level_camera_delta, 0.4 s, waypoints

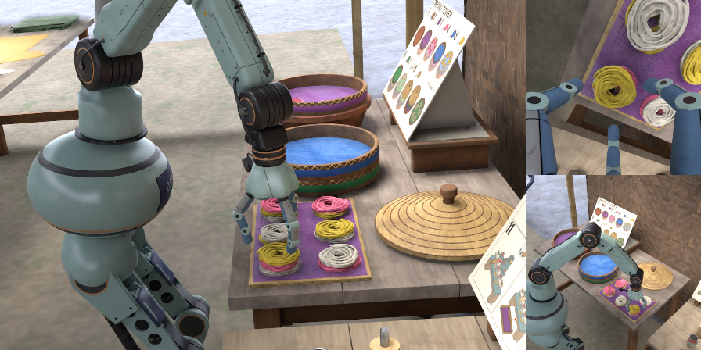R -25 614 1185, 0 100 1, 100 0 -2, 89, tips 0 -52 147, 45 26 146, -45 26 146. Base. Camera 690, -3 38 92, 100 8 0

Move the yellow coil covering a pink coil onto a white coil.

R500523502499500500501t500500500i500500500m500500500
